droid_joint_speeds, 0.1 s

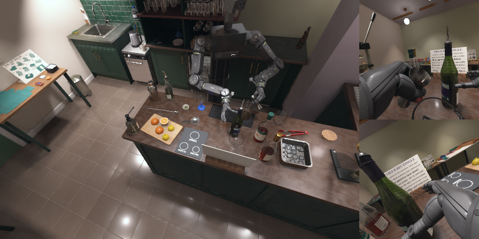R joints 40 16 -58 84 -28 -59 152, 668 -36 157, 78 53 -34, 57 -82 2, 81, tips 13 -22 96, 18 101 97, 4 102 98, -10 103 95, -24 99 77. L joints 27 43 -39 116 8 -43 84, 580 131 204, 48 -55 -68, -88 -26 -41, 5, tips 12 -28 104, 20 -48 105, 5 -44 104, -9 -36 47, -18 -36 43. Torso joints 925. Base. Camera 1430 -316 1141, -61 -8 -79, 0 99 -10

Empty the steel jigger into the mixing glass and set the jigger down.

[0.00, 0.00, 0.00, 0.00, 0.00, 0.00, 0.00, 0.00, 0.000, 0.000, 0.000, 0.000, 0.000, 0.000, 0.000, 0.000, 0.000, 0.000, 0.000, 0.000, 0.000, 0.000, 0.000, -0.06, -0.04, -0.12, -0.07, -0.66, 0.08, -0.16, 1.00, 0.000, 0.000, 0.000, 0.000, 0.000, 0.000, 0.000, 0.000, 0.000, 0.000, 0.000, 0.000, 0.000, 0.000, 0.000, 0.000, 0.000, 0.000, 0.00]
